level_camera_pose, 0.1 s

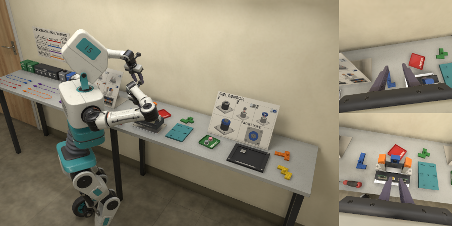R -149 1004 1720, 24 86 44, 88 0 -48, 24. L -206 908 1966, 21 90 38, 88 0 -48, 49. Base. Camera 1178, 1 51 86, 100 -2 0
R463751680524586544588500452024 L449727742521590538588500452049 B500500500

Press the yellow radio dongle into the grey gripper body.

R465746673524587544588500452024 L449727741
